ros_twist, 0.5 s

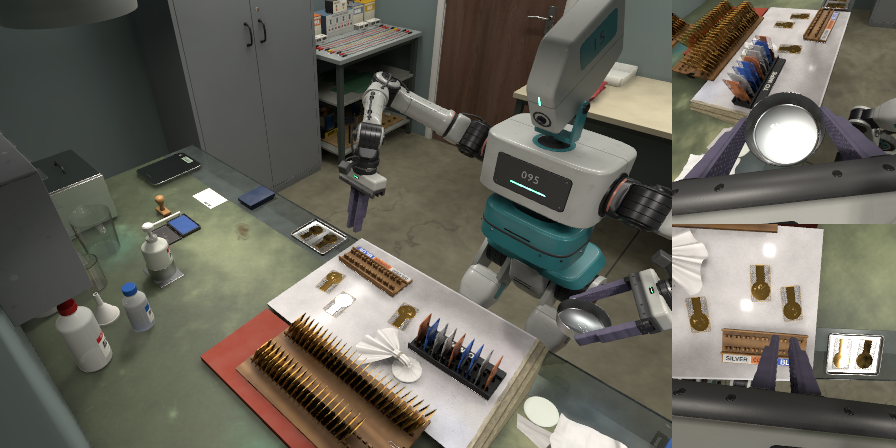R 488 -290 177, 19 -2 -98, 0 -100 2, 15. L 328 271 156, 42 -64 -64, -84 -55 0, 104. Base. Camera 1153 464 942, -50 -62 -60, -77 64 -3

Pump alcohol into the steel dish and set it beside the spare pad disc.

right_twist: {linear: {x: 0.000, y: 0.000, z: 0.001}, angular: {x: 0.00, y: 0.00, z: 0.00}}
right_gripper: {position: 0.015}
left_twist: {linear: {x: 0.002, y: -0.001, z: 0.001}, angular: {x: 0.00, y: 0.00, z: 0.00}}
left_gripper: {position: 0.094}
cmd_vel: {linear: {x: 0.129, y: 0.009}, angular: {z: 0.263}}
